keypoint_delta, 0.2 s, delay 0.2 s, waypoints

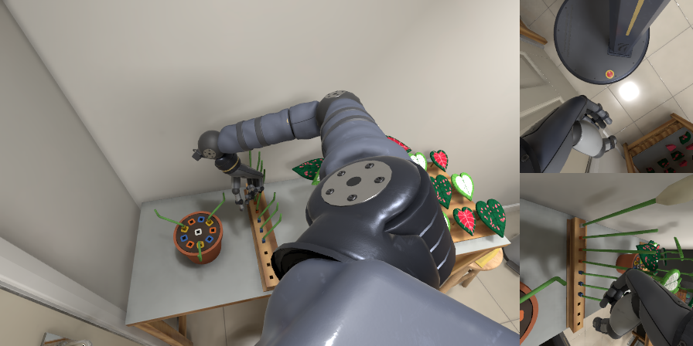R -32 626 433, 16 79 -59, 64 37 67, 9, tips 15 13 124, 19 42 116, 5 34 96, -9 33 67, -20 34 63. L -52 1042 -416, 22 59 -78, 9 -80 -59, 21, tips 15 -29 124, 21 -64 125, 4 -65 125, -12 -65 122, -28 -67 109. Base. Head -56 49. Camera 1636, 0 75 66, 100 0 0

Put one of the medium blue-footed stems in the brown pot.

R585450471486498497494502499t500500500i500501500m500500500r499500500l501500500 L499500500500497498500504503t500500500i500500500m500500501l500500500 B500500500
